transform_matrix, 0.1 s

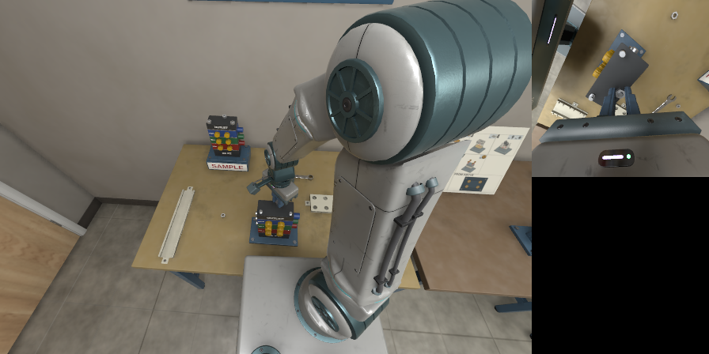R 337 124 216, -1 -1 -100, 77 64 -1, 16. Base. Camera -3 153 808, 59 2 -80, 3 -100 0
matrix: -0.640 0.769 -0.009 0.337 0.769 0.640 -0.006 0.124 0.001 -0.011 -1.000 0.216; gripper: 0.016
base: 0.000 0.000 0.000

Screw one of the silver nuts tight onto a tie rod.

matrix: -0.170 0.985 -0.011 0.338 0.985 0.170 -0.001 0.124 0.001 -0.011 -1.000 0.216; gripper: 0.000
